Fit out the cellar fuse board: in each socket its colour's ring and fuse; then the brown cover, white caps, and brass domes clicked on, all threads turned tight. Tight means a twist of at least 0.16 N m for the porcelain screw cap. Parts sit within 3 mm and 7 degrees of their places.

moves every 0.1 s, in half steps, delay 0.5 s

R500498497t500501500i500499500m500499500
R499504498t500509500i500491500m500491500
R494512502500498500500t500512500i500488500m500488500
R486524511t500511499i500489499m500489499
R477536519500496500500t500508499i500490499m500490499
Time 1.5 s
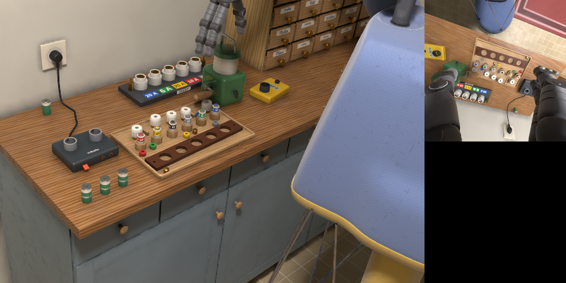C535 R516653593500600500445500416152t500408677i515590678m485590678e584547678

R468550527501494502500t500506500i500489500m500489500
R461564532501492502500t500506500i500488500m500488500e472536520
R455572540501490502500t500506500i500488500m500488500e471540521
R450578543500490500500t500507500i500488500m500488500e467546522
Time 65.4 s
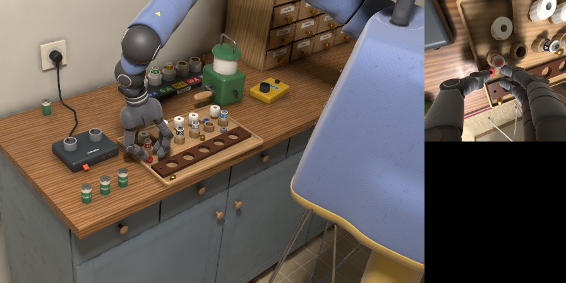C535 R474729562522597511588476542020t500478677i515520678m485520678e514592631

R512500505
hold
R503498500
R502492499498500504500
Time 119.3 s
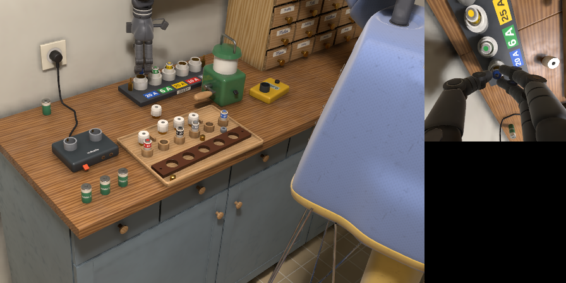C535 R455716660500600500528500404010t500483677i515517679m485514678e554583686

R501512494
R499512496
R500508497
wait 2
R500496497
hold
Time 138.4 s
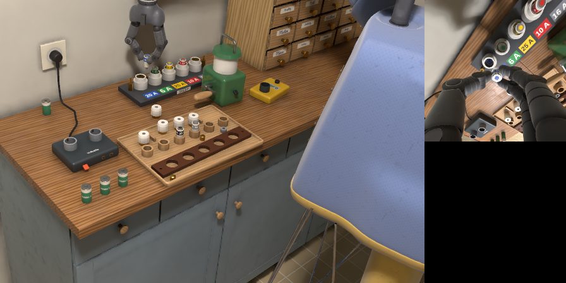C535 R458704657501600499598499482011t500483676i515516678m485516678e558581689

hold
R500498497
hold
hold
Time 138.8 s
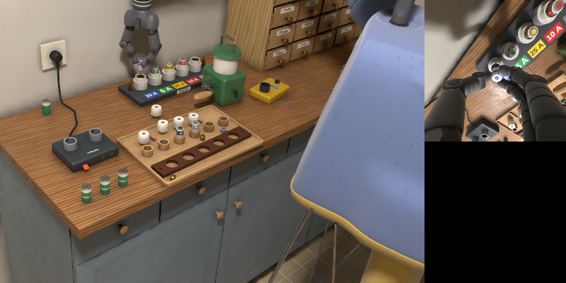C535 R455709659500600500599500483011t500483676i515516678m485516678e555585689

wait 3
R502500496
R502504496
R501508494
R501508494
R502508496
R500508497
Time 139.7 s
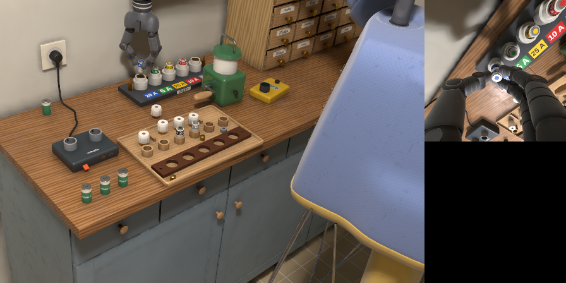C535 R455710659500600500599500483011t500483676i515516678m485516678e555585689

R500506497
R500504497
R502504496
R502504496
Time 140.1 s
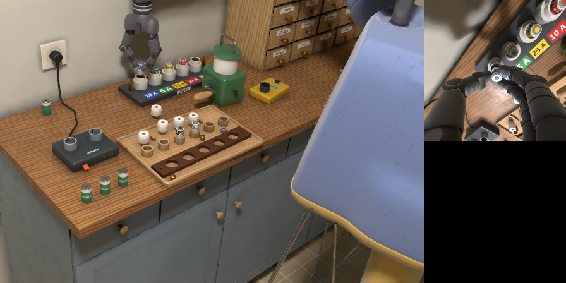C535 R455712659500600500599500483011t500483676i515516678m485516678e554586689

R500504497
R502502499
R502504499
R500502497
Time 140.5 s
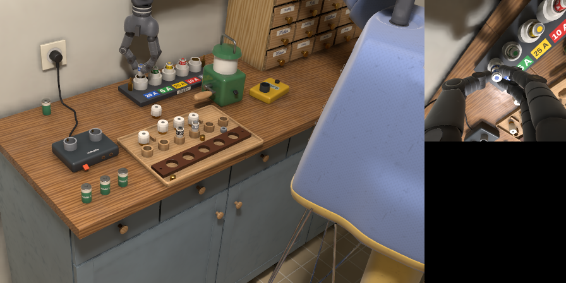C535 R455714659500600500599500483011t500483676i515516678m485516678e554587690

R500502497
R500502497
R502504499
R500504500
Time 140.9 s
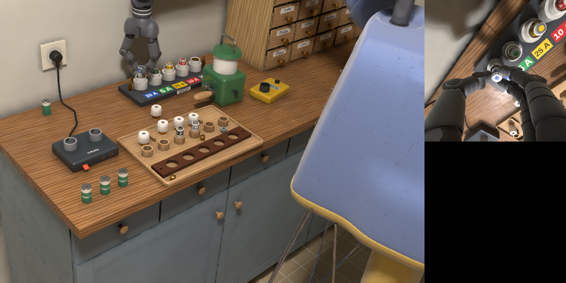C535 R455715659500600500599500483011t500483676i515516678m485516678e554588690

R500502500
R500502497
R502502496
hold
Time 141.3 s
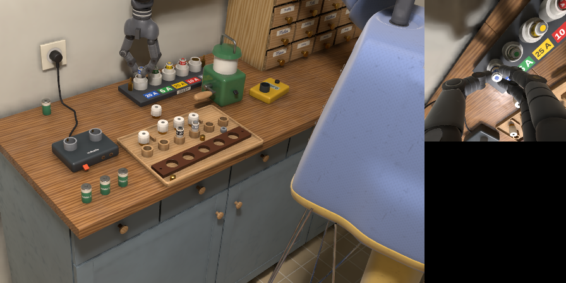C535 R455717659500600500599500483011t500483676i515516678m485516678e553589690

hold
hold
R500496497
R500494497e495496494
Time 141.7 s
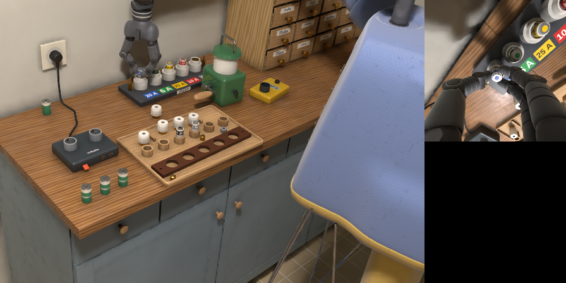C535 R455718659500600500599500483011t500483676i515516678m485516678e553590690

R499492496e495496494
R499492493
R501498494
R500502497
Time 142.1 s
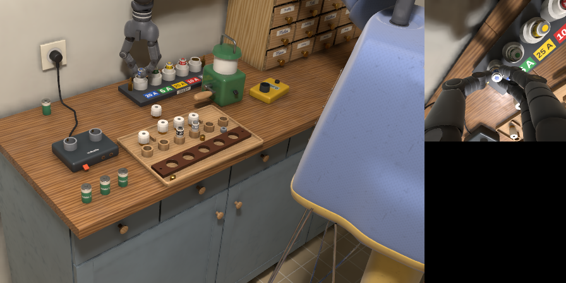C535 R455718659500600500599500483011t500483676i515516678m485515678e553590690

R500504497
R500504497
hold
hold
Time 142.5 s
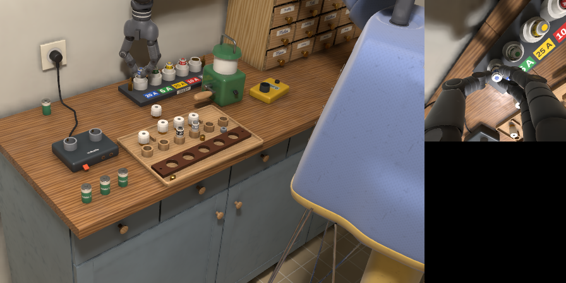C535 R455717659500600500599500483011t500483676i515516678m485515678e553588690

hold
Rt500503499i500497499m500497499
Rt500499500i500499500m500499500
Rt500498500i500502500m500502500
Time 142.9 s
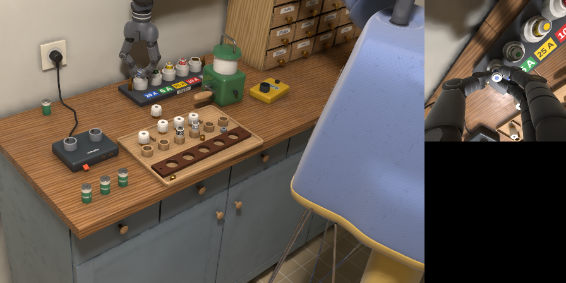C535 R455719659500600500599500483011t500483676i515516678m485515678e553589690

Rt500498500i500503500m500503500
Rt500497500i500504500m500505500
Rt500493500i500508500m500509500
Rt500484500i500516500m500516500
Rt500483500i500518500m500517500
Ri500513500m500513500
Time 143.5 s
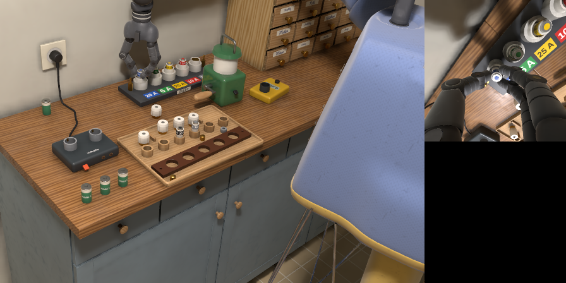C535 R454719659500600500599500483013t500481676i515517678m485516678e553589690

hold
Rt500498500
hold
R500490497
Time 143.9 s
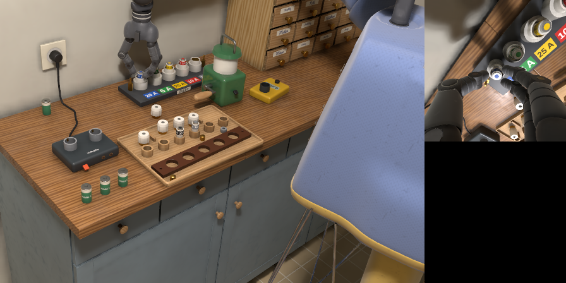C535 R455718659500600500599500483031t500473676i515525678m485526678e553589690

R502476496
R503462495500498500500
R508456494500494500500
R520466484502480499500
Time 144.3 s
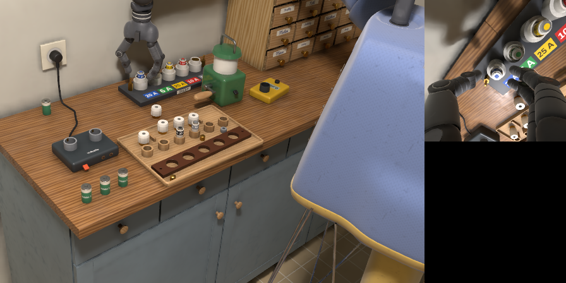C535 R454718659500600500599500483055t500460676i515538678m485538678e553589690

R540482470502458499500
R561494455500434497500e522468498
R581498441502416496500e526458494
R594498431503406495500e524452485
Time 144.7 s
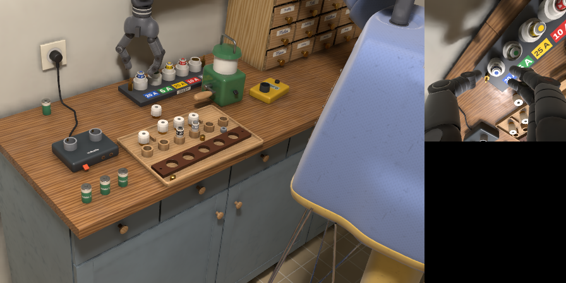C535 R455713658499600500599500484056t500460676i515538678m485538678e554587689

R599498429504402492500e520454481
R599498429504400492500e518454478
R597498429505400493500e515452475
R599500429506402495500e514454473
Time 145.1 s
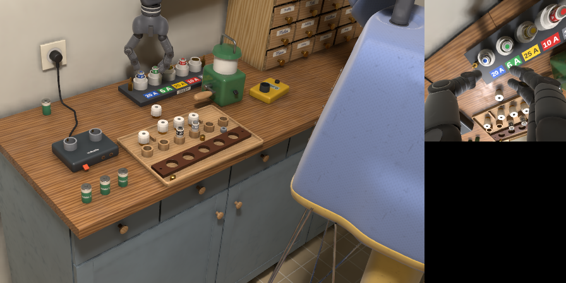C535 R467710650501600501596499528056t500460676i515538678m485538678e560578688

R599500429506402495500e515458475
R599506429505402496500e516466482
R599516432502402499500e514478489
R593528437500406497500
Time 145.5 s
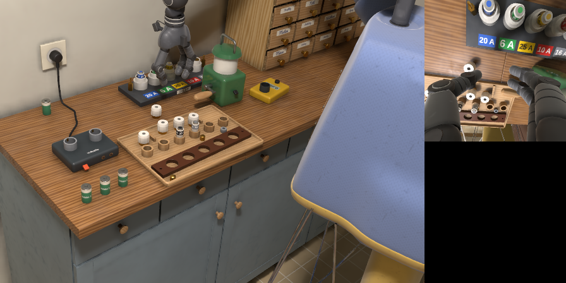C535 R485710638503600505561494579056t500460676i515538678m485538678e563570685

R581540444500418497500
R558544457499438498500
R534542472499462498500e478528508
R517536486499480498500e479524506
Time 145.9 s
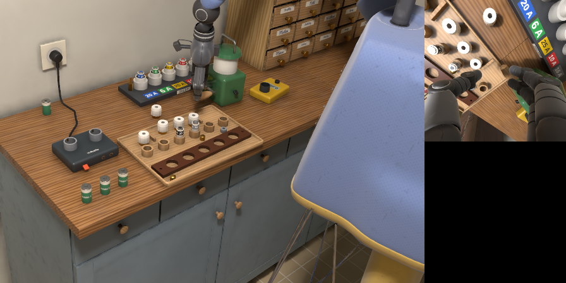C535 R508712622498599510485489598056t500460676i515538678m485538678e567558678

R506528492
R502516496
R500506497
R500502497
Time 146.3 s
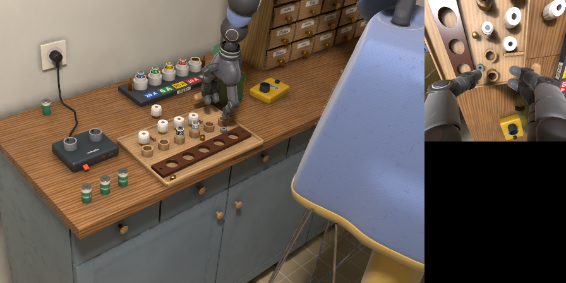C535 R521720614494599509444489582056t500460676i515538678m485538678e565560678

hold
hold
hold
hold
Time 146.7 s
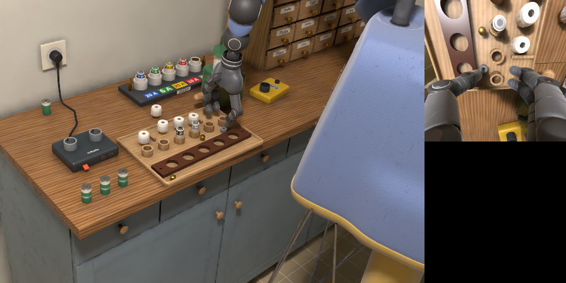C535 R522725613494600508439490579056t500460676i515538678m485538678e560564678

hold
R500500497
R500506497
R500510497
R500512497
R500510497
R500508497
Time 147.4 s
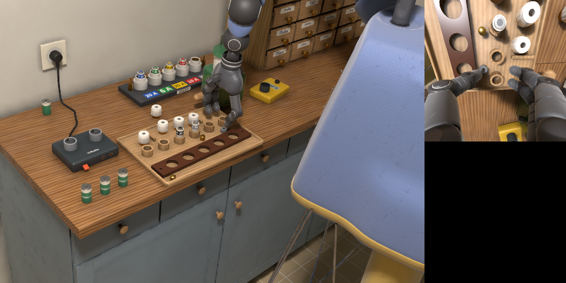C535 R522726613494600508439490579056t500460676i515538678m485538678e560565678

hold
R500500497
R497500500
R494498502
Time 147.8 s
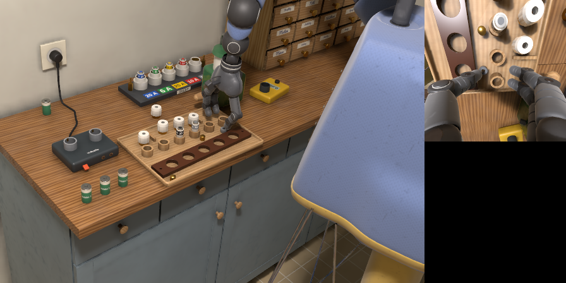C535 R522728613494600508439490579056t500460676i515538678m485538678e558566678

R491498508
R489498509
R488498510
R486498509
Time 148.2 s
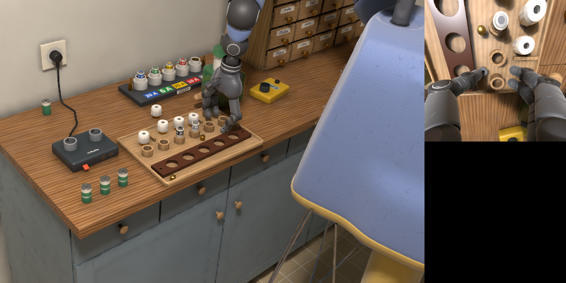C535 R522729613494600508439490579056t500460676i515538678m485538678e557568678

R488498507
R491498505
hold
R502496499
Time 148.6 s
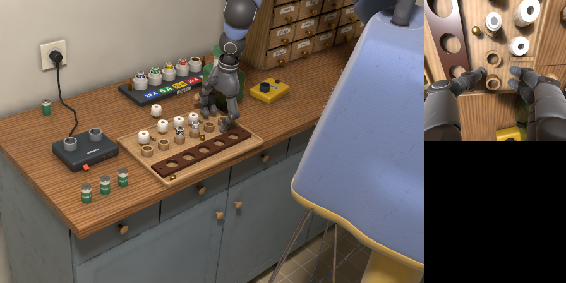C535 R520729615494600508439490579056t500460676i515538678m485538678e558568679

R502492499e506494501
R500486497e510490500
R500484497e511490501
R502482496
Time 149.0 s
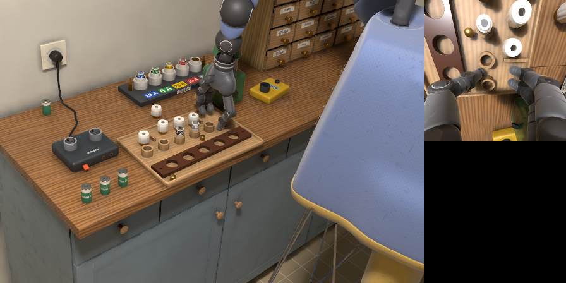C535 R517729617494600508439490579056t500460676i515538678m485538678e559569680

R500474497500502500500
R500470497500508500500
R500476497500526500500
R501486494497546500500
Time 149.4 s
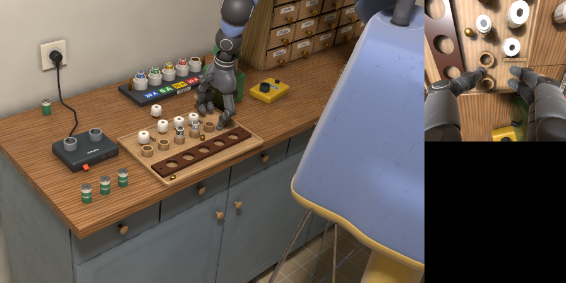C535 R517727617494600508439490579056t500460676i515538678m485538678e560567680

R499494493497570500500e497504503
R501496494496588498500
R502498493496598498500e496512508
R505498493497602500500
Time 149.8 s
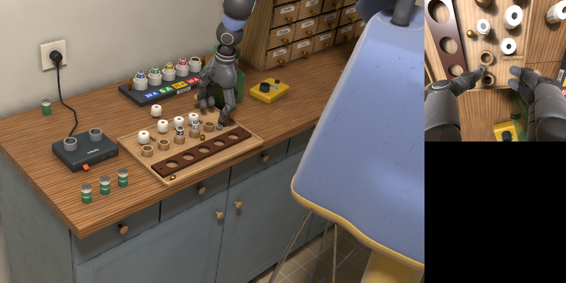C535 R518722617495600508446490584056t500460676i515538678m485538678e563563679

R506498492497602500500
R505498491497602503500e506522526
R505498491497600503500e510518525
R507498489497598503500e512518524
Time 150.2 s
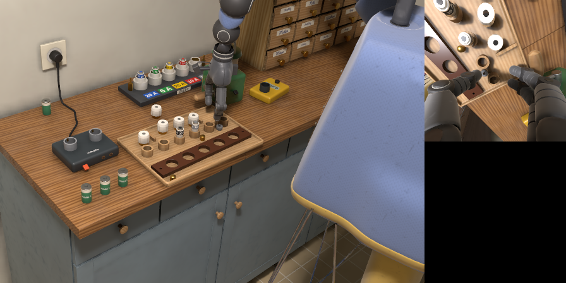C535 R518722616500600507502493600056t500460676i515538678m485538678e563565680

R507498489497596503500e512520524
R505498491498596504500e511518522
R505498491500598503500e506518521
R504498492500598503500e507518518
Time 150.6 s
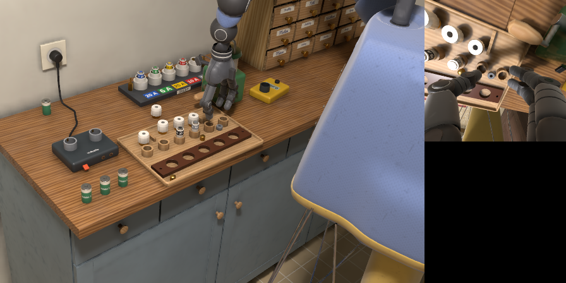C535 R519722615503600504562495578056t500460676i515538678m485538678e563568683

R504498492500596503500e504514515
R504498492500596503500e503512510
R502500493501590502500e499512508
R503504495500578500500
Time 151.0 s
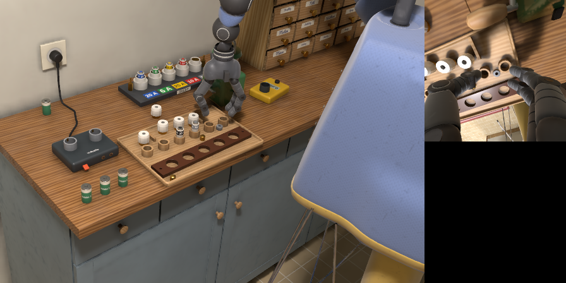C535 R520722613502600500598498520056t500460676i515538678m485538678e565571687

R502510496500556500500
R500516497500532500500
R500516497500514500500
R502510496
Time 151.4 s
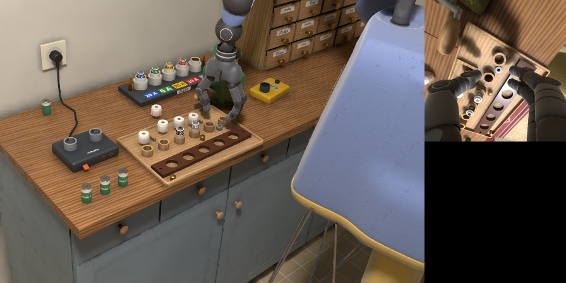C535 R520722612500600500584500445056t500460676i515538678m485538678e565573690

R502504496
hold
hold
hold
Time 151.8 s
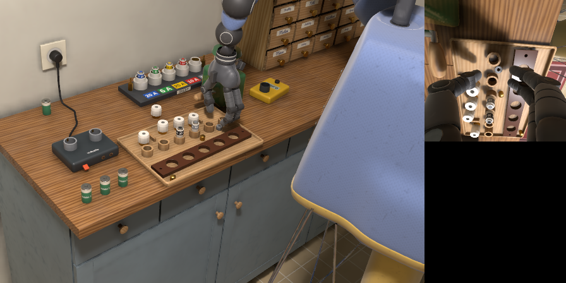C535 R520725612500600500565500424056t500460676i515538678m485538678e564577691

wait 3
R503500497502498499500t500505500i500495500m500495500
R505502496502496499500t500512500i500488500m500488500
R506506495500494500500t500512500i500488500e497502500
R506510495t500512500i500488500m500488500
R505512496500496500500t500501500i500498500m500499500
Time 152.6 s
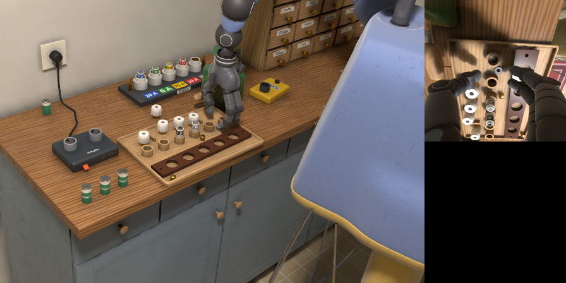C535 R521726612500600500565500424056t500460676i515538678m485538678e563578691

R502514496t500504499i500496499m500496499
R500514497t500501500i500499500m500499500
R500514497t500504499i500497499m500497499
R500512497t500505499i500496499m500496499
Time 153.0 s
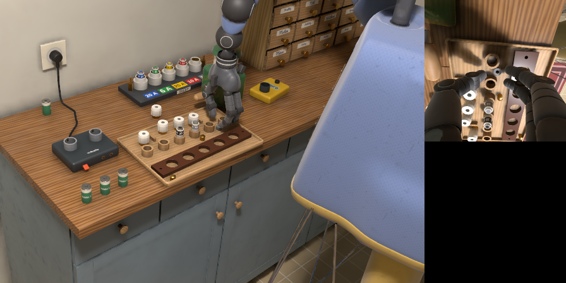C535 R522727611500600500567500426031t500473676i515526678m485527678e562578690

R500510497t500499500i500501500m500501500
R502506499t500501500i500499500m500499500
R502504499t500500501i500499501m500499501
Ri500499500m500500501
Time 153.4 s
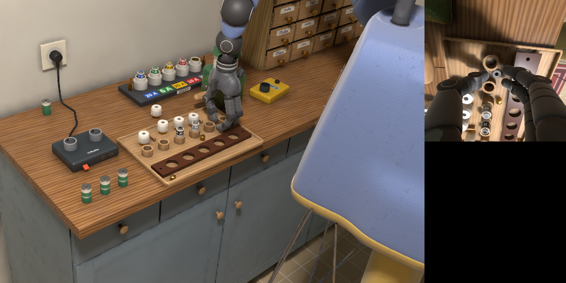C535 R522730611500600500568500427026t500475676i515524678m485524678e560580690

Rt500503499i500497499m500498499
Rt500506498i500495499m500496499
Rm500496499
hold
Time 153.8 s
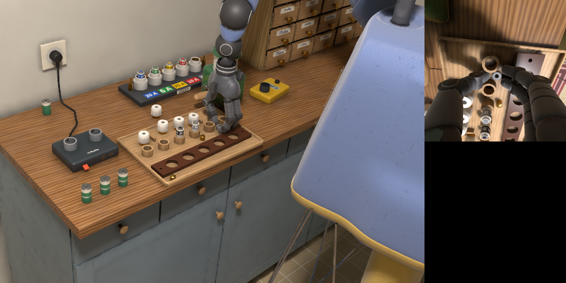C535 R522732611500600500568500427023t500477676i515522677m485523677e559582691

R500498497t500503500i500498500m500498500
Rt500502500
Rt500499501i500500501m500500501
R500500497
hold
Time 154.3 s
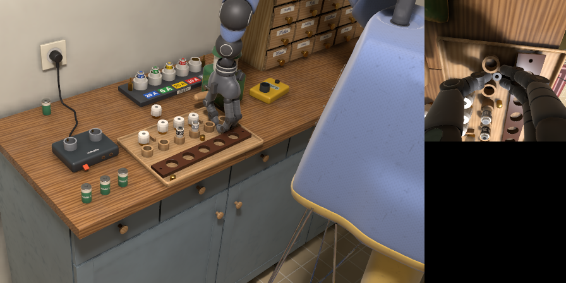C535 R522733611500600500568500427014t500482675i515518677m485519677e559582691

hold
Rt500501500i500499500m500499500
hold
hold
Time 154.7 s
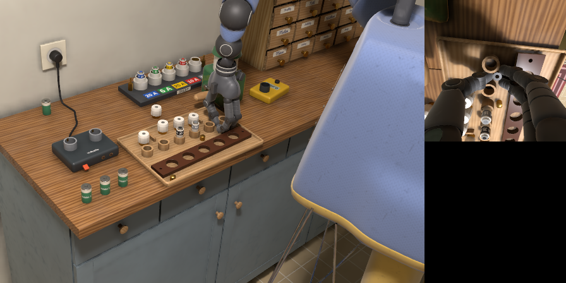C535 R522733611500600500568500427012t500483675i515517677m485518677e559582691

Rt500502500m500498500
hold
Ri500498500
hold
Rt500502499
R502500496m500497499
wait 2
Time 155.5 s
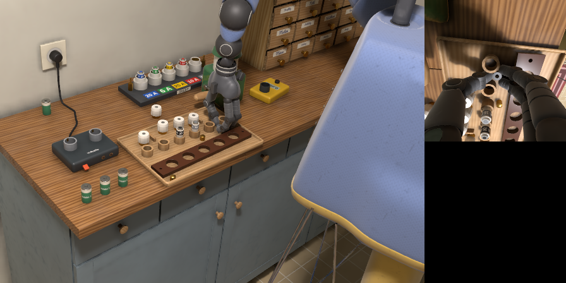C535 R522732611500600500568500427011t500483676i515516677m485518678e559582691

Rt500502500
Rm500499500
hold
Ri500499500m500498500
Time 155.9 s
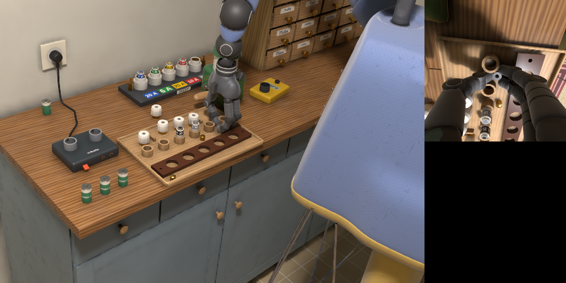C535 R522733611500600500568500427010t500484675i515515677m485517677e559582691

hold
Rt500502499i500498499
Rt500503499
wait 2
R500498497t500502500i500499500
Rm500499500
Rt500501500
R500496497i500499500
hold
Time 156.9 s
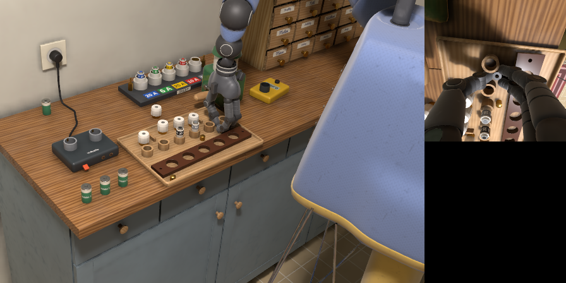C535 R522732611500600500568500427009t500484676i515515677m485517678e559582691

R502494499
R502492499
R500490497
R500488497
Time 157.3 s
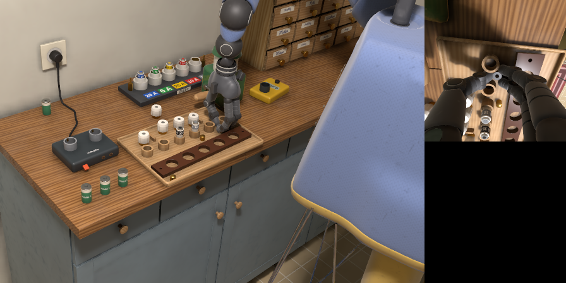C535 R522732611500600500568500427009t500484676i515515678m485517678e559582691

R500488497
R500490497
R502494496
hold
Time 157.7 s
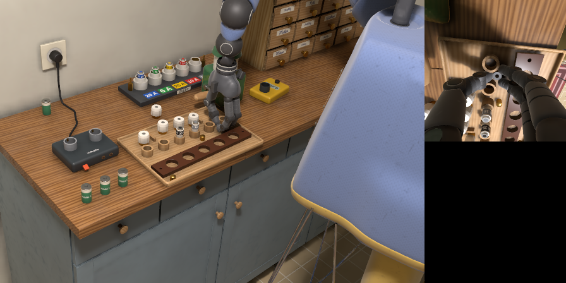C535 R522731611500600500568500427010t500484676i515515678m485517678e560582691

hold
hold
R500480497
R499460498e526472500
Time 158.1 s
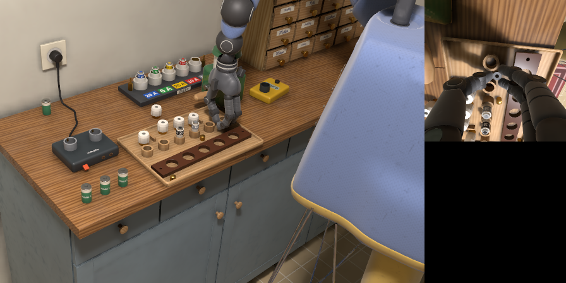C535 R522730611500600500568500427010t500484676i515515678m485517678e561580691

R489434509e544454500
R475420520e556452506
R455422542e557462513
R437438562500500500500e547478516
R425456582e536492519
